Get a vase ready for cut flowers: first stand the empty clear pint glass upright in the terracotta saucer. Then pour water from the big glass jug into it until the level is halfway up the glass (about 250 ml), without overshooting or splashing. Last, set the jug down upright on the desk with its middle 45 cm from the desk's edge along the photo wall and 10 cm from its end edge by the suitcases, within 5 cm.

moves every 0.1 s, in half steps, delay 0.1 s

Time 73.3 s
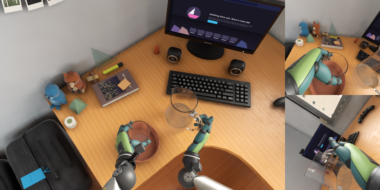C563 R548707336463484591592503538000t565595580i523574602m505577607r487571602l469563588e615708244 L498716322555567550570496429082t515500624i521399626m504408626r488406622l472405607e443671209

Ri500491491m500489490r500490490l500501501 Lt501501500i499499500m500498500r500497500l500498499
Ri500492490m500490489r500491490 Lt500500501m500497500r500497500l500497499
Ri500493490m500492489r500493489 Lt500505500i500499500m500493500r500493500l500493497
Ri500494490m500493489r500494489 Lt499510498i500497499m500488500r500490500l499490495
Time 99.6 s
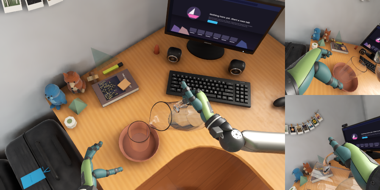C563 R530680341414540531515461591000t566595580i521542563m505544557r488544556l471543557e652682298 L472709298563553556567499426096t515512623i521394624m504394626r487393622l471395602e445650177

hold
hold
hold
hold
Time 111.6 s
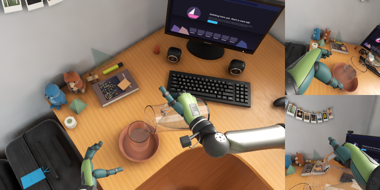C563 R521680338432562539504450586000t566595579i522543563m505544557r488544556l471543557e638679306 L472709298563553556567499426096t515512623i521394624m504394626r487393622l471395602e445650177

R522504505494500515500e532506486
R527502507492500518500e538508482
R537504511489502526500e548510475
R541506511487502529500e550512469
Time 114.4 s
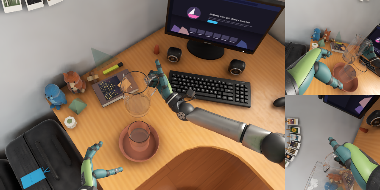C563 R501697375405472513511510599000t566595580i521542563m505544557r488544556l471543556e609684300 L472709298563553557567500426096t515512623i521394624m504394626r487393622l471395602e446651176

R499496502495498502500
hold
hold
R498496499497500503500
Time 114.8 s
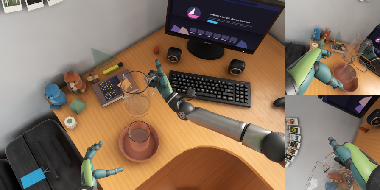C563 R501697375405472512510511599000t566595580i521542563m505544557r488544556l471543556e609684300 L472709298563553557567500426096t515512623i521394624m504394626r487393622l471395602e446651176

hold
hold
hold
R500496500495500502500
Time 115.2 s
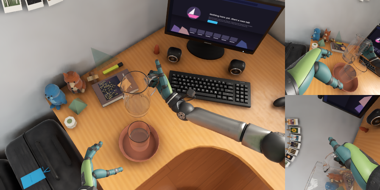C563 R501697375405471512510511599000t566595580i521542563m505544557r488544556l471543556e609684300 L472709298563553557567500426096t515512623i521394624m504394626r487393622l471395602e446651176

hold
hold
hold
hold
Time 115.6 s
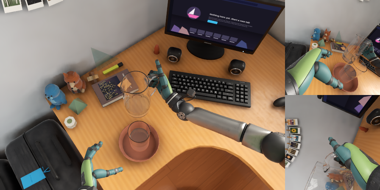C563 R501697375405471513509512599000t566595580i521542563m505544557r488544556l471543556e609684300 L472709298563553557567500426096t515512623i521394624m504394626r488393622l471395602e446651176

hold
hold
hold
hold
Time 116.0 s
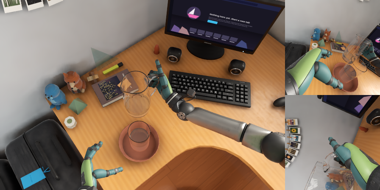C563 R501697375405471513509512599000t566595580i521542563m505544557r488544556l471543556e609684300 L472709298563553557567500426096t515512623i521394624m504394626r487393622l471395602e446651176

hold
hold
hold
hold
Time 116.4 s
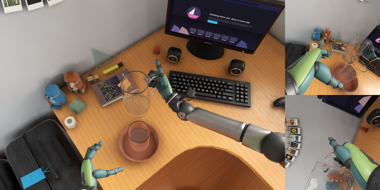C563 R501697375405471513510512599000t566595580i521542563m505544557r488544556l471543556e609684300 L472709298563553557567500426096t515512623i521394624m504394626r487393622l471395602e446651176

hold
hold
hold
hold
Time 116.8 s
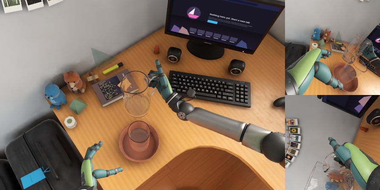C563 R501697375405471513509512599000t566595580i521542563m505544557r488544556l471543556e609684300 L472709298563553557567500426096t515512623i521394624m504394626r487393622l471395602e446651176

hold
hold
hold
hold
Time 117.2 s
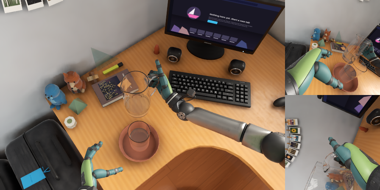C563 R501697375405471513509512599000t566595580i521542563m505544557r488544556l471543556e609684300 L472709298563553557567500426096t515512623i521394624m504394626r487393622l471395602e446651176

hold
hold
hold
hold
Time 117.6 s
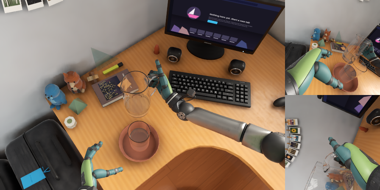C563 R501697375405471513509512599000t566595580i521542563m505544557r488544556l471543556e609684300 L472709298563553557567500426096t515512623i521394624m504394626r487393622l471395602e446651176

hold
hold
hold
hold
